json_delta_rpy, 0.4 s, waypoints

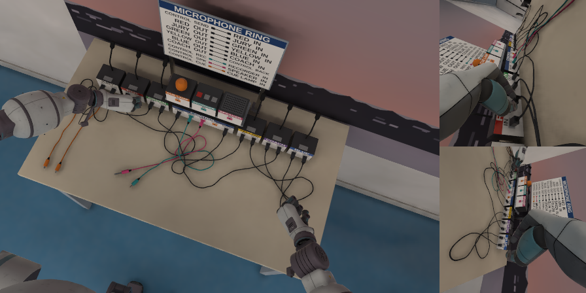R 561 -441 214, 62 -35 -70, 49 87 0, 11, tips 21 35 153, 23 80 155, 9 54 92. L 790 290 48, 60 -13 -79, -13 96 -26, 1, tips 17 -43 153, 24 -72 155, 9 -56 79. Base. Camera 218 -181 1477, 34 5 -94, 34 -94 7

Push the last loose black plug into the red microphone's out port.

{"right": {"position": {"x": -0.3, "y": -0.1, "z": 0.3}, "thumb": {"thumb_x": -0.6, "thumb_y": 0.4, "thumb_z": 0.0}, "index": {"index_x": -0.1, "index_y": -0.1, "index_z": 0.0}, "middle": {"middle_x": 0.0, "middle_y": 0.3, "middle_z": -0.2}}, "left": {"position": {"x": -1.3, "y": -0.2, "z": 0.0}, "rotation": {"roll": 0.0, "pitch": 0.1, "yaw": -0.1}, "grip": 0.04, "thumb": {"thumb_x": 0.5, "thumb_y": 3.7, "thumb_z": -0.2}, "index": {"index_x": 0.2, "index_y": -3.2, "index_z": -0.5}, "middle": {"middle_x": 0.0, "middle_y": 0.0, "middle_z": -0.1}}, "base": {"forward": -0.1, "left": 0.0, "turn_left": 0.0}}
